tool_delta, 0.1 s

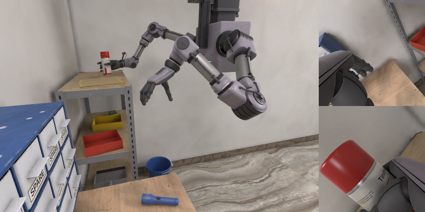R -427 111 1356, -47 7 -88, -88 0 47, 38, tips 17 19 123, 24 85 128, 5 59 125, -13 74 122, -38 92 108. L -14 206 706, 0 100 0, 97 0 24, 96, tips 15 12 123, 26 -105 124, 5 -106 125, -16 -106 122, -40 -102 103. Base. Camera 1492, -1 31 95, 100 2 0

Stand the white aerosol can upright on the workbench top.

R519491497500500500481t500526494i500493498m500480492r500495499l501494502 L500499500 B500500500
